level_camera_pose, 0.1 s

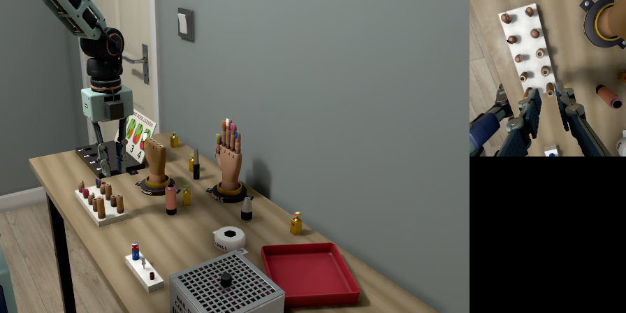R -267 445 948, 1 100 1, 82 -1 58, 24. Base. Camera 575, 1 40 92, 100 -3 0
R433611487501600501582499558024 B500500500

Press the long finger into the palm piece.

R429616479500600500582500558024
